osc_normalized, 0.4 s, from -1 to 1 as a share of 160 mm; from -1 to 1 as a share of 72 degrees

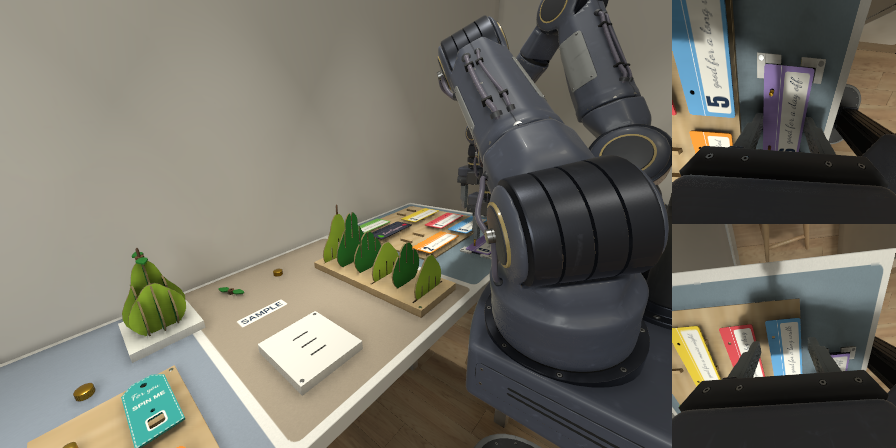R 395 -369 56, 0 0 -100, -100 0 0, 67. L 300 -244 10, 0 0 -100, -100 -1 0, 58. Base. Camera -4 543 343, 72 -61 -32, -66 -74 -8

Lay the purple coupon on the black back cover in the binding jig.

[0.000, 0.000, 0.000, 0.000, 0.000, 0.000, -0.23, -0.003, 0.002, 0.001, -0.002, -0.004, -0.001, -0.33, 0.000, 0.000, 0.000]
